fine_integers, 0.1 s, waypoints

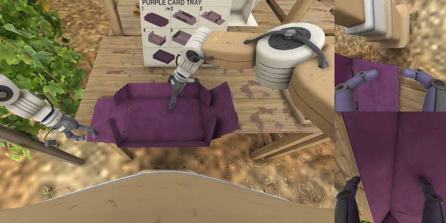R 495 -11 28, 14 27 -95, -99 -2 -15, 126, tips 0 -75 146, 0 74 147. L 285 317 6, -13 -42 -90, -1 91 -42, 48, tips 0 32 130, 0 -32 131. Base. Head 0 60. Camera 84 3 578, 50 0 -87, 0 -100 0
49483,-1054,2793,-20455,19719,1310,12610,0,-7484,14575,0,7413,14657,28459,31692,593,-253,-29375,6512,4756,0,3231,13031,0,-3186,13098,0,0,0,-9,10489

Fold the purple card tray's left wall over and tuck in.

49448,-1112,1723,-20299,19562,836,12610,0,-7483,14604,0,7210,14777,28466,31461,571,-270,-29301,6786,5173,0,3431,13331,0,-3586,13598,-3,-4,-2,-66,10455
